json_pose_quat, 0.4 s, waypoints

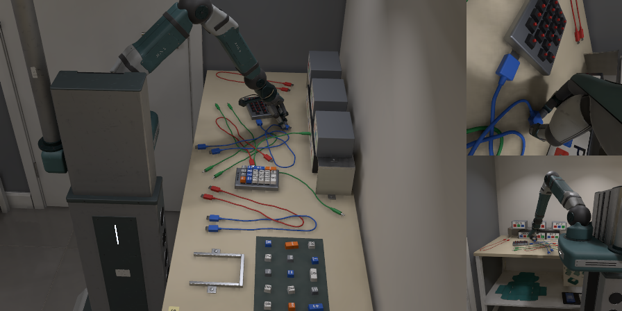R 330 -520 18, -34 -44 -83, 93 -28 -23, 6, tips 16 32 124, 15 61 125, 7 45 63. Base. Camera -1418 -406 1184, 80 3 -60, 4 -100 0
{"arm": {"position": [0.330, -0.520, 0.018], "rotation": [0.070, 0.749, 0.597, -0.280], "gripper": 0.006, "thumb": [0.016, 0.032, 0.124], "index": [0.015, 0.061, 0.125], "middle": [0.007, 0.045, 0.063]}, "base": [0.000, 0.000, 0.000]}

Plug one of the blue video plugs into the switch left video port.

{"arm": {"position": [0.330, -0.519, 0.029], "rotation": [0.227, 0.732, 0.556, -0.321], "gripper": 0.000, "thumb": [0.018, 0.055, 0.116], "index": [0.019, 0.040, 0.116]}}
